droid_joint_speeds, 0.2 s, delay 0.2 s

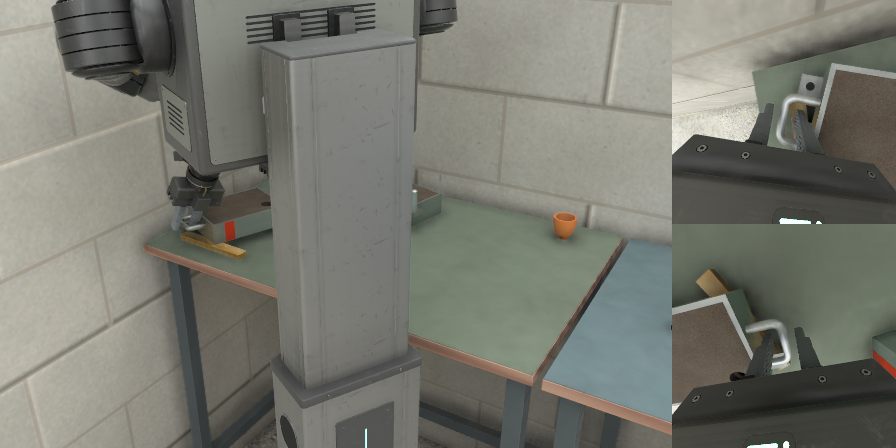R joints 77 18 -118 72 -56 -3 -39, 550 -206 47, 0 0 -100, 8 -100 0, 30. L joints 75 -11 -126 70 -70 -26 0, 527 58 48, 35 28 -90, 9 -96 -26, 30. Torso joints 916. Base. Camera -917 440 732, 80 -43 -43, -48 -88 -2

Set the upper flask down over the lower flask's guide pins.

[0.00, -0.02, 0.00, -0.04, -0.01, 0.02, -0.01, 0.72, -0.01, -0.01, -0.01, -0.02, 0.00, 0.00, 0.00, 0.73, -0.001, 0.000, 0.000, 0.00]
